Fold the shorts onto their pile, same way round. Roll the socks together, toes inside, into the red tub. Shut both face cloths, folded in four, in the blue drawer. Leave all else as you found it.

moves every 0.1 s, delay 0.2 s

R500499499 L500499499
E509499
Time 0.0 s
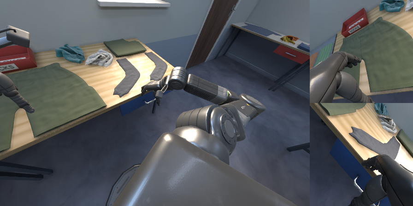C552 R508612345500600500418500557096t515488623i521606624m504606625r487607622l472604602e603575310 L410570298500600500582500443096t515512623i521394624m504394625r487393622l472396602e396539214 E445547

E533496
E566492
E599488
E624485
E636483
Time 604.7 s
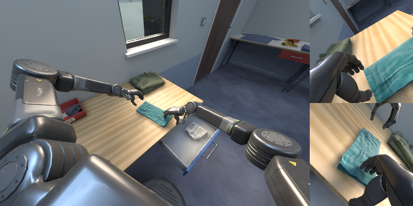C546 R528653355497600503418496557078t515500624i521593625m504594625r487594622l473595607e584580277 L469638387521598505437517424052t515487624i521420625m504420625r487420621l473417609e402547322 E528545

R502503497501500502500t501505501i500497501m500499500r500494500l500495502
R505503495503500505500t500502500i500498500m500498500r500498500l500498501e508506493
R509503493504500506500t500504500i500497500m500499500r500495500l500496501
R512503491504500506500t500510500i500494500m500497500
R513503490504500506500t501516500i500491501m500495500r500496500l500497501
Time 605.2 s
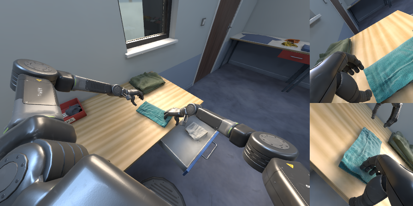C546 R529656354494600504418493557075t515503625i521592626m504593625r487590622l473591608e585583275 L469638387521598505437517424052t515487624i521420625m504420625r487420621l473417609e402547322 E528545

R513503490504500506500t501516500i500490501m500493500r500497500l500498500
R512503491505500507500t500495500i500499500m500498500r500501500l500501500
R511504491505500507500t499494499i500503499m500501500r500501500
R511504491506500508500i500503499m500501500l500501500
R511503492506500508500t500498500i500498500m500496500r500497500l500497500
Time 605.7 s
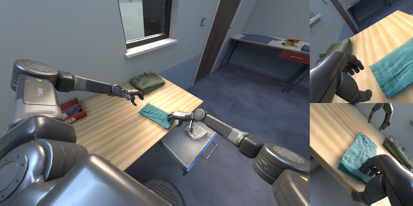C546 R533658351483598512420479556054t516518625i521585626m504588625r487586622l473588609e593589268 L469639387521598505437517424052t515487624i521420625m504420625r487420621l473417609e402547322 E528545

R510503493506500508500t500499500i500495500
R509503493505500508500t500502500i500494500m500495500r500495500l499496500
R507502494505500508500i500495500m500495500l499497500
R507502495506500508500t500504500i500495500m500495500r500495500l500495500
R505501495506500508500t500504500i500495500m500495500r500496500l500496500
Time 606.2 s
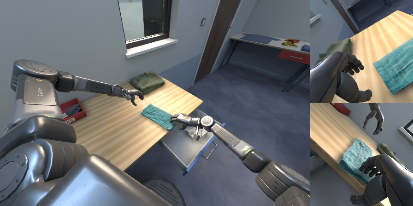C546 R538659348469593522424462553061t515510624i521585625m504587625r487584622l473586609e596599258 L469639387521598505437517424052t515487624i521420625m504420625r487420621l473417609e402547322 E528545

R505501496505500508500t500504500i500495500m500495500r500495500l500495500
R504501497505500508500t500504500i500495500m500495500r500495500l500496500
R503501497505500507500t500504500i500495500m500495500
R502500498503500505500i500496500m500495500
Rt500503500m500499500r500497500l500497500
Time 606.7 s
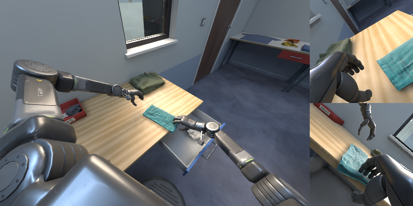C546 R540660347457585530430447548049t515516624i521579625m504580625r487577622l472579609e593608252 L469639387521598505437517424052t515487624i521420625m504420625r487420621l473417609e402547322 E528545

Rt501512498i500493499m500497499r500496500l500496500
Rt500502500i500498500m500499500r500498500l500498500
Rt500507499i500494499m500496499r500496500l500497500
Rt499494501i500501500m500498500r500503500l500503500
hold
